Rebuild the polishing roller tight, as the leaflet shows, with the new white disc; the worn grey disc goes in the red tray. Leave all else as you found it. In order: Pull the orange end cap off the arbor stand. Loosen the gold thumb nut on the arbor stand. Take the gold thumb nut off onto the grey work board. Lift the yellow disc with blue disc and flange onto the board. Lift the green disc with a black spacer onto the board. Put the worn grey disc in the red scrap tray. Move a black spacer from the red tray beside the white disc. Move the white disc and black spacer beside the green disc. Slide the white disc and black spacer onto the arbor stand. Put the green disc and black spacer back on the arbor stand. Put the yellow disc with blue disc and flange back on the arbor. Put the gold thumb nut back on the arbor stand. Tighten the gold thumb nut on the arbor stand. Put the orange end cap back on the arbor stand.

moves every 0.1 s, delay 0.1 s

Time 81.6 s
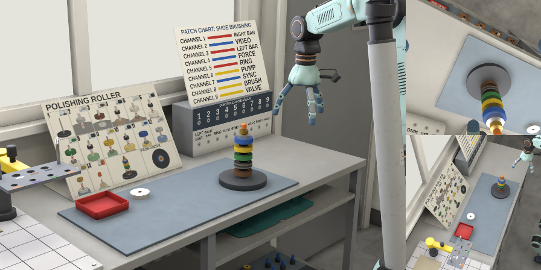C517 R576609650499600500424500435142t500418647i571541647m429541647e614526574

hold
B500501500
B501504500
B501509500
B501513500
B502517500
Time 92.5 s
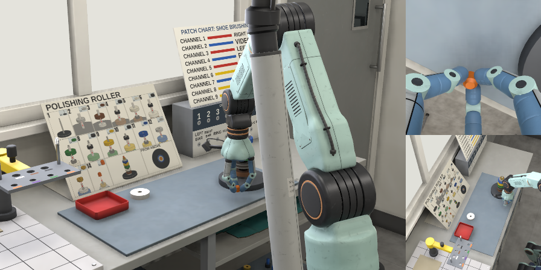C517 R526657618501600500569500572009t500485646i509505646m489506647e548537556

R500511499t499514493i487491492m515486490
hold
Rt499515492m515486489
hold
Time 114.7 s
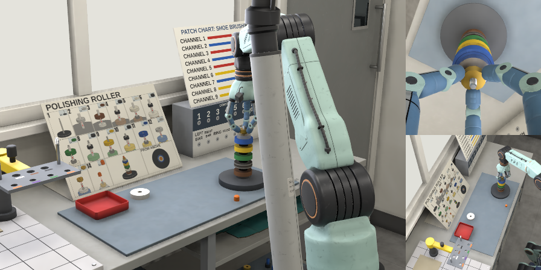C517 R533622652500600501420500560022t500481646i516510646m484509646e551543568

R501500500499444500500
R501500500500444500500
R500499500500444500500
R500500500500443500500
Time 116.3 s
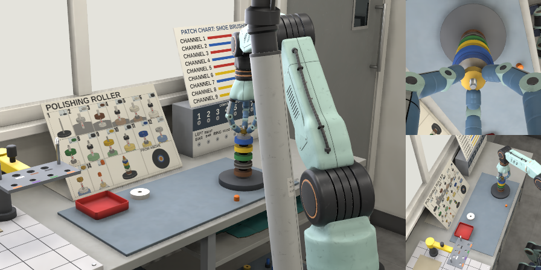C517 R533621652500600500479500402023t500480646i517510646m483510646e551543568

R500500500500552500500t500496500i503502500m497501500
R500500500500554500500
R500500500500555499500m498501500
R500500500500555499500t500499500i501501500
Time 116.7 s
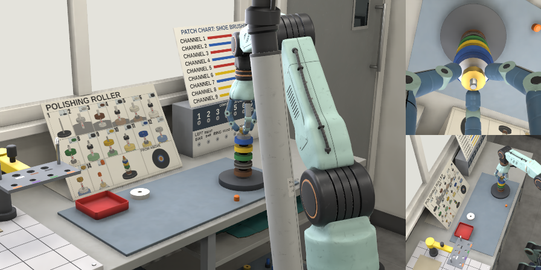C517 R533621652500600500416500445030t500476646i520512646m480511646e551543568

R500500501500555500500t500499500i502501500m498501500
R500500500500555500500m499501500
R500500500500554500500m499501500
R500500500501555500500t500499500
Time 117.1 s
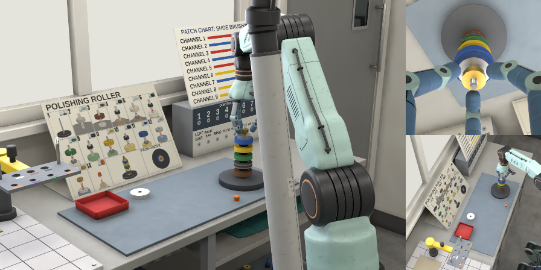C517 R533621652500600500403500524033t500475646i521513646m478512646e551544568

R500500500501555500500
R500500500500554500500
R500500500500555500500
R500500500500555500500
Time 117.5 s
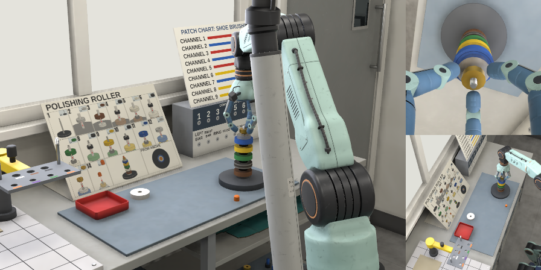C517 R533621652500600500452500588035t500475646i522513646m478513646e551543568

R500500500500554500500
R500500500500554500500
R500500500501554500500
R500500500501550500500
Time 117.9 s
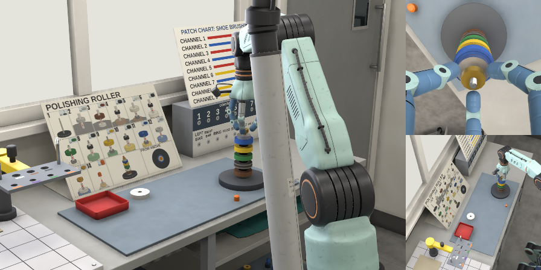C517 R533621652500600500531500595035t500474646i522513646m478513646e551544568

R500500500500532500500
R500500500500511500500
hold
hold
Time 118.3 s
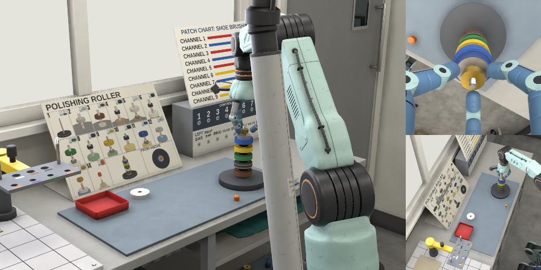C517 R533621652500600500565500576035t500474646i522513646m478513646e551543568

Rt500504500i497498500m504498500
R500500500500498500500
R500500500500494500500t500504500m504498500
R500500500500487500500t500504500i497498500m503498500
R500500500500471500500t500502499i497498499m504498498
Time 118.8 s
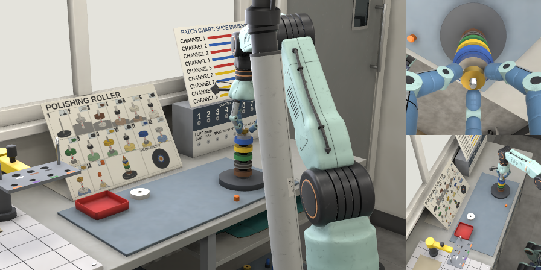C517 R533621652500600501562500578028t500478646i519511646m481511647e551543568

R500500500499456500500t500506498i492495497m509495496
R500499500499448500500t500508496i490494495m512494494
R500499500500446500500t500509496i489493494m512494494
R500499500500447500500t500509496i489492494m513494494
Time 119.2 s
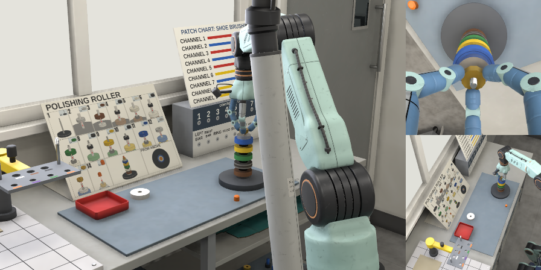C517 R533621652500600500518500598023t500480646i517510646m483509646e551543568

R500499500500446500500t500509496i488492494
R500499500500446500500
R500499500499446500500
R500499500499446500500
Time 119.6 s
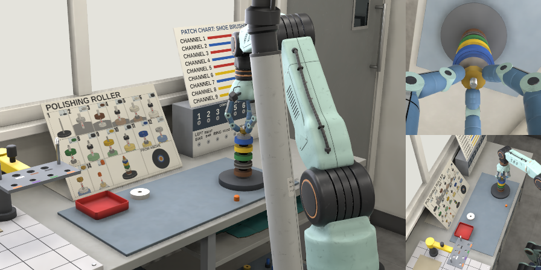C517 R533621652500600501434500575022t500481645i517510645m484509646e551543568

R500499500500447500500
R500498500500447500500
R500498500500446500500
R500499500500447500500
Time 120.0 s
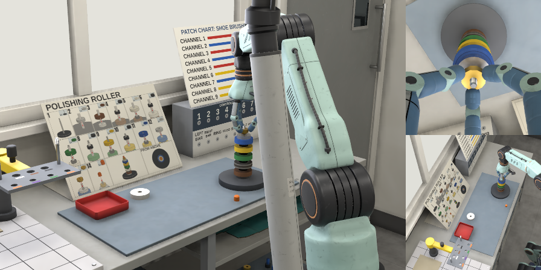C517 R533621652500600500400500504022t500481645i516510646m483509646e551543568

R501498500500447500500
R501498500499446500500i488491493m513495493
R501498500499446500500
R500498500500447500500
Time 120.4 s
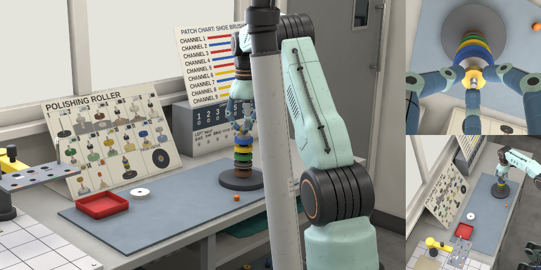C517 R533621652500600500428500430022t500481645i516510646m483509646e551544568

R500498500500450500500
R501499500500469500500
R501501500500489500500
Rt500507497i490493495m510495496
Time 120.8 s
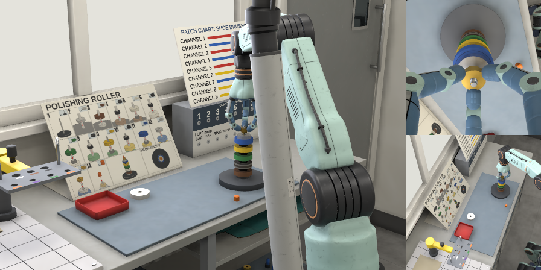C517 R533621652500600500484500401022t500481645i517509646m484509645e551544568

R500500500500500500500t500508497i489493494m512494495
R500499500t500509496i488492493m513494494
R500494500t500505498i492495496m508496496
R501487500
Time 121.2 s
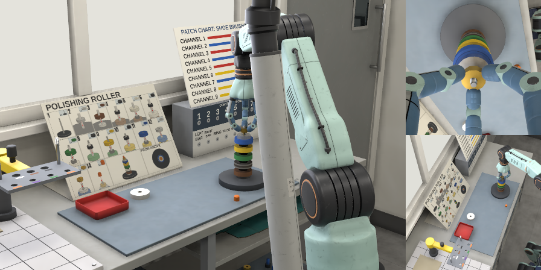C517 R533621652500600500488500401022t500481646i517509646m484509646e551543568

R501483500
R499484499
R494490492500503500500
R487499484500507500500
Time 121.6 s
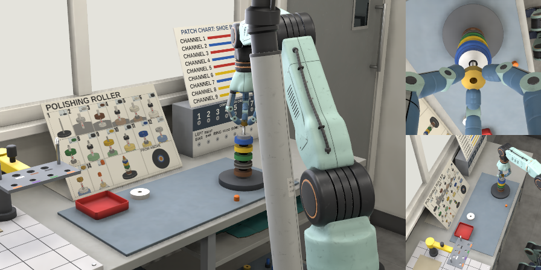C517 R533615652500600500488500401022t500480646i517510646m484509645e552543567

R479512476500513500500
R473524470500519500500
R472534469500524500500t500507497i491494495m509496496
R474539471500528500500t500508497i489494495m510495496
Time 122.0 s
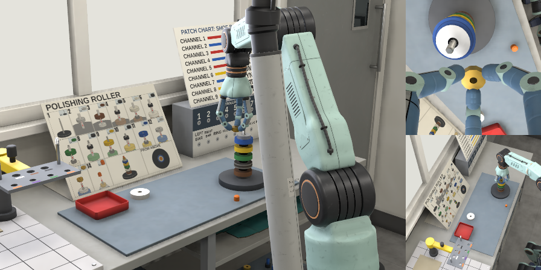C517 R524619642500600500469500405022t500480646i517509646m484509645e549538560

R477542474500529500500t500509496i488493494m512494495
R480546476500529500500t500510496i487493493m512494494
R483549480500527501500i487492493
R486550484500524501500
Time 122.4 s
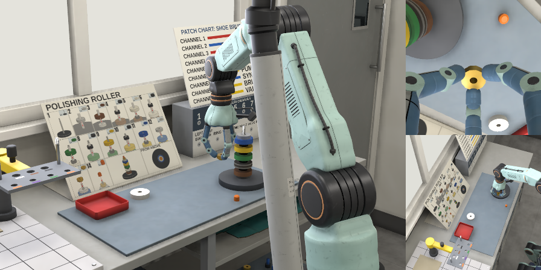C517 R515635632501600500437501422022t500481646i517510645m484509646e545538558

R491544490500518500500
R496535496500512500500
R499525498
R500517499
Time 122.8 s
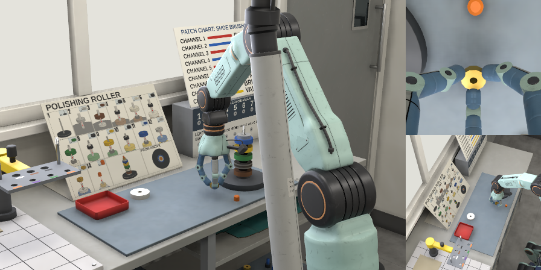C517 R510657626501600500415500448022t500481646i517509645m484509646e541543562

R500508500t500507497i489494495m509495496
Rt500506498i492495496m507496497
Rt500506497i491495495m508496496
Rt500508496i489494494m510495495
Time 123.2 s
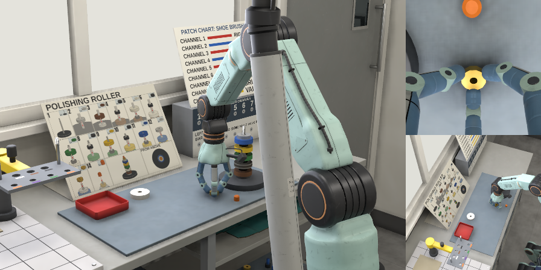C517 R510661626500600500414500448022t500481646i517510645m484509646e540544564

Rt500506497i491495496m508496496
Rt500502499i497498499m503499499
R500500500t500499500i501500500m499500500
Rt500497500i503501500m497502500
R500498500t500495500i504502500m496502500
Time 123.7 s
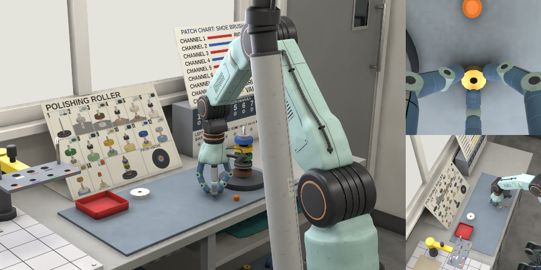C517 R510661626500600500414500448024t500480646i518510646m483510646e540544564

R500490500t500482500i516509500m483510500
R501479500500502500500t500473501i523514501m476514501
R502464501500509500500
R503453503500516500500
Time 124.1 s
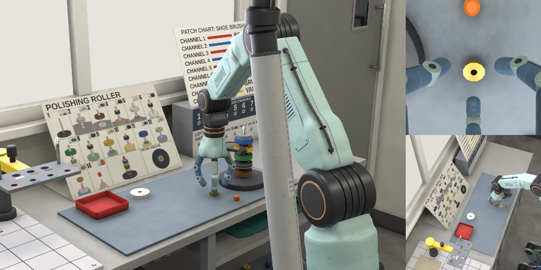C517 R510657626500600500414500449055t500464646i531517646m470517646e541542562

R505447507500522500500t500496500
R509447511500527500500
R515451517500530500500
R520455523500531500500
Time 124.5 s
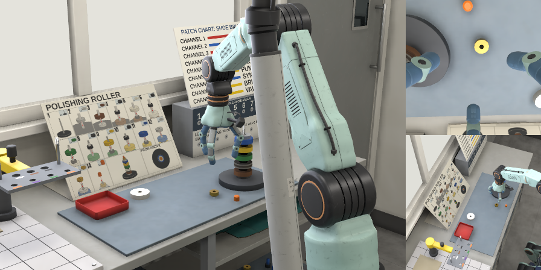C517 R513632629500600501401500484082t500451647i542524647m458524647e546537555

R525460529500532499500
R528466532500531499500
R529472534500527500500
R529477534500523500500
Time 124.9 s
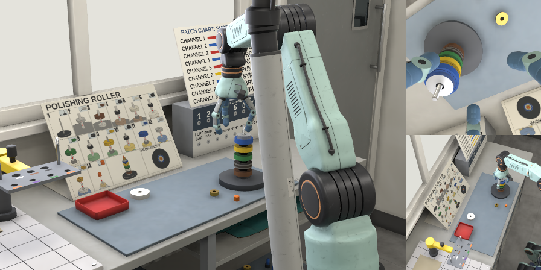C517 R522617640500600501403500525082t500451647i543524647m458524647e549537558

R523488527500515500500
R515497518500508500500
R508500509500504500500
hold
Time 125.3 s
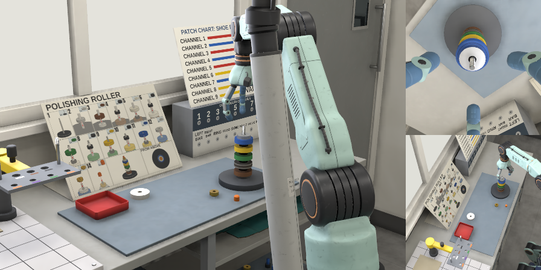C517 R533610652500600500412500548082t500451647i543525647m458524647e552542566

hold
hold
R499511500t500505500i496498500m504497500
R499523500
R498531500t500505500i496498500m504497500
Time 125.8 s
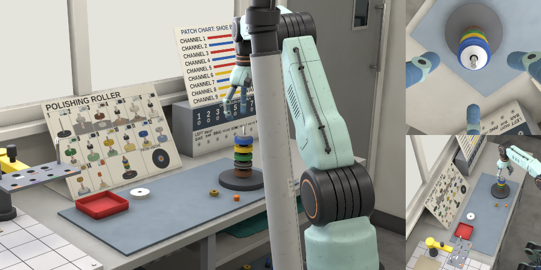C517 R533611652500600500413500549082t500451647i543524647m458524647e552543567

R498534500t500505500i496497500m504498500
R499534500t500505500i496497500m505498500
R500531500t500505500i496497500m505498500
R500525499t500505500i496498500m505498500
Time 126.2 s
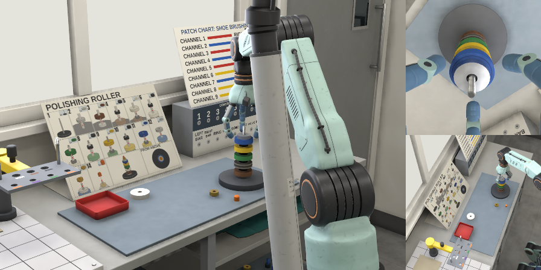C517 R532625652500600500413500549070t500458647i538522647m462521647e551544569

R500519499t500505500i495498500m504497500
R500511500t500505500i495498500m504497500
Rt500505500i496498500m504497500
R500500500500500499500t500501500i496497500m505497500
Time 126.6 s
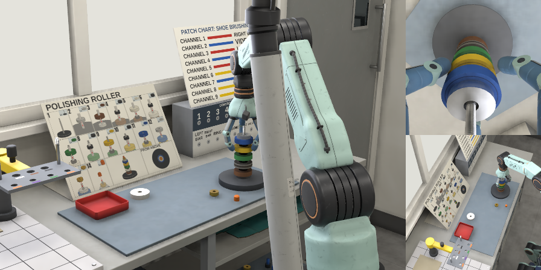C517 R532635652500600500413500549057t500464647i532519647m468518647e550546571

Rt500499500i496497500m505498500
Rt500499500i496497500m501500500
Ri495498500
Rt500505499i496498499m505497498
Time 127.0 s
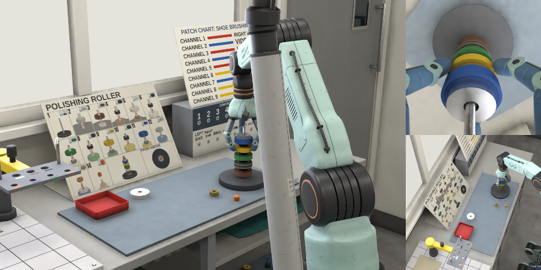C517 R532635652501600500413500549052t500464647i529516647m471517647e550546571

Rt500510497i490495496m513492495
Rt500515496i485491494m519489493
Rt500514496i484491493
hold
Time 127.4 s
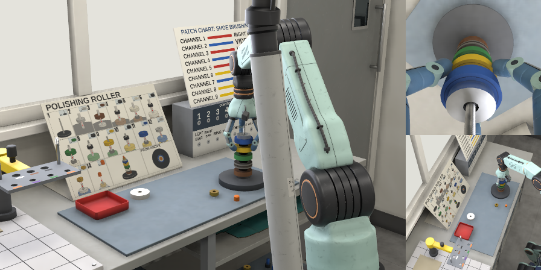C517 R532635652501600500413500549049t500466646i527515646m472516646e550546571

hold
R500493500m517489493
R500486500
R500479500
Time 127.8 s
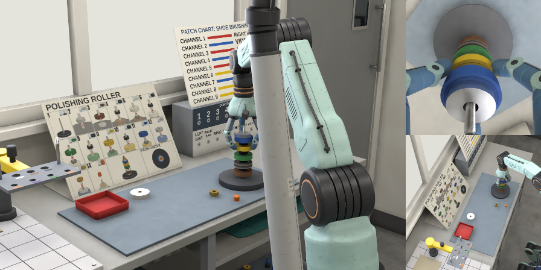C517 R532633652501600500413500549048t500466646i527515646m472516646e550546571

R500474500
R500469500
R501469500
R501472500
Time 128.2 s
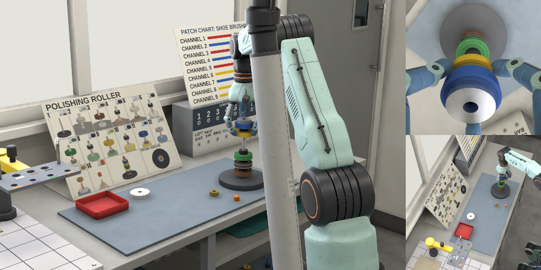C517 R532621652501600500413500549048t500466646i527515646m472516646e551544568

R498477500
R490482500
R481489500
R469500501
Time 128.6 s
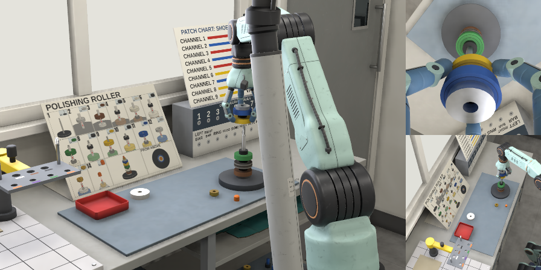C517 R530612652501600500413500549048t500466646i527515646m472516646e551543567

R460511502
R458523501
R460531501
R464537501
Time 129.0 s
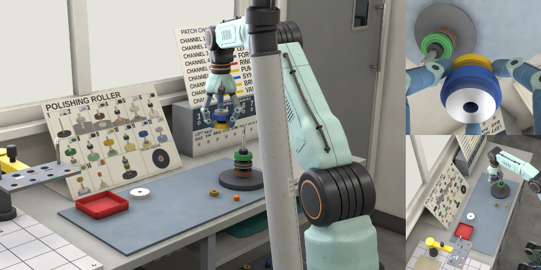C517 R513619652501600500413501549048t500466646i527515646m472516646e545548570

R469540501
R473543501
R476545501
R480546501
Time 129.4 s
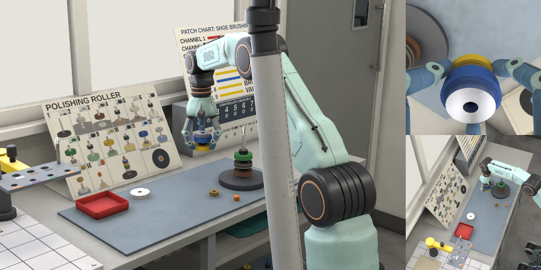C517 R500637652501600500413501549048t500466646i527515646m472516646e537556575

R484547500
R490541500
R495533500
R498524500
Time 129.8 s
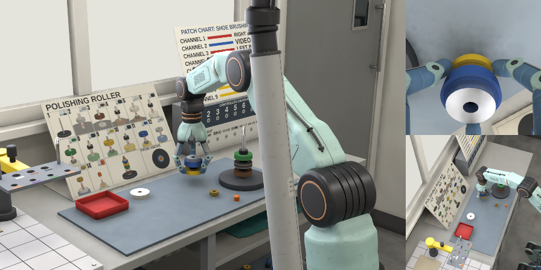C517 R494654652501600500413501549048t500466646i527515646m472516646e532564579

R500516500
R500508500
hold
hold
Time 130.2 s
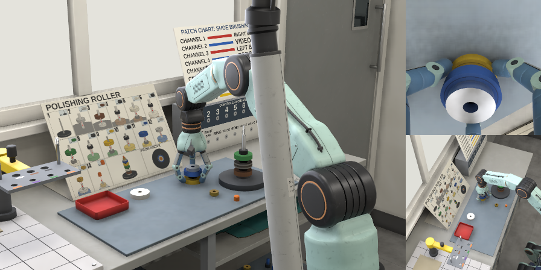C517 R493662652501600500413500549048t500466646i527515646m472516646e531567581

hold
R500500500t500507498i492496497m509494497
Rt500500499i499500500m501500500
Rt500498500i502501500m498501500
Rt500496500i503502500m496502500
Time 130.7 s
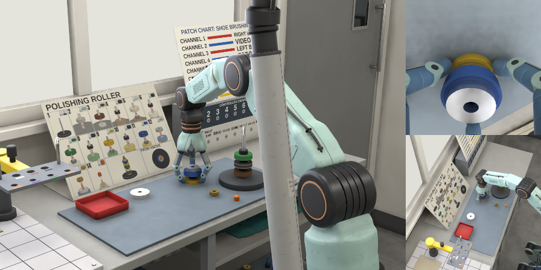C517 R493662652501600500413500549051t500465646i528516646m471517647e531567581

Rt500491500i509505500m491505500
Rt500491500i509506500
Rt500495500i507504500
Rt500499500i503502500m498501500
